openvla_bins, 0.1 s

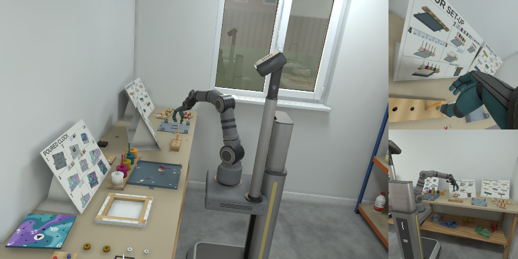R -103 -52 1994, -9 94 33, -78 -27 57, 33, tips 12 16 105, 18 62 105, 3 63 105. Base. Camera 1625, 9 -94 -34

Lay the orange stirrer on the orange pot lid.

128 129 129 128 128 128 105 128 128 128 128 128 128 128 128 128 128 128 128
